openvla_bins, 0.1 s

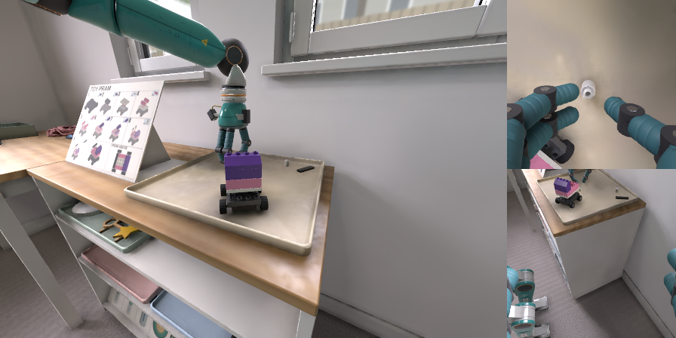R 402 -51 -97, -51 23 83, 78 -28 56, 126, tips 0 -75 146, 12 74 147, -12 74 147. L -46 -22 455, 0 93 38, 55 -31 78, 22, tips 0 20 145, 12 -19 146, -12 -19 146. Base. Head 38 22. Camera 211, 0 -93 -37

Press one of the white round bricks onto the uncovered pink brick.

128 128 128 128 128 128 255 128 128 128 128 128 128 128 128 128 128 130 129 128 128 128 45 128 128 128 128 128 128 128 128 128 128 128 128 128 128
